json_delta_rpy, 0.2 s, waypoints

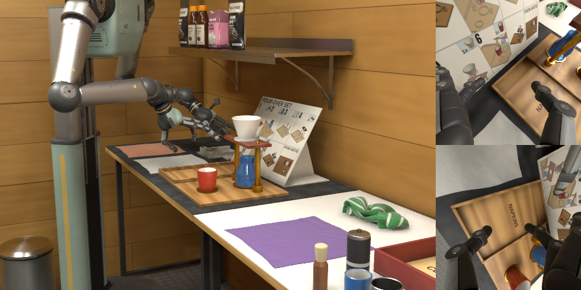R 337 -48 929, 33 38 -86, 82 33 46, 58, tips 0 -39 145, 23 103 129, 0 37 147, -23 103 129. L 448 117 926, 73 -24 -64, -23 -97 10, 83, tips 0 51 145, 23 -100 131, 0 -50 147, -23 -103 129. Base. Camera 937 -1984 1333, -23 95 -20, 97 23 -1

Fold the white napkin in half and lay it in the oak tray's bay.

{"right": {"position": {"x": -38.8, "y": 21.8, "z": -17.5}, "rotation": {"roll": -8.3, "pitch": -1.6, "yaw": 14.5}, "thumb": {"thumb_x": 0.0, "thumb_y": -0.4, "thumb_z": 0.3}, "index": {"index_x": 0.0, "index_y": 0.4, "index_z": 0.6}, "middle": {"middle_x": 0.0, "middle_y": -0.3, "middle_z": -0.1}, "ring": {"ring_x": 0.0, "ring_y": 0.4, "ring_z": 0.6}}, "left": {"position": {"x": 0.1, "y": 0.1, "z": -0.1}, "rotation": {"roll": 0.1, "pitch": 0.0, "yaw": 0.0}, "thumb": {"thumb_x": 0.0, "thumb_y": 0.4, "thumb_z": 0.0}, "index": {"index_x": 0.0, "index_y": -3.4, "index_z": -3.3}, "middle": {"middle_x": 0.0, "middle_y": 0.2, "middle_z": 0.0}, "ring": {"ring_x": 0.0, "ring_y": 0.1, "ring_z": 0.1}}, "base": {"forward": 0.0, "left": 0.1, "turn_left": 0.0}}
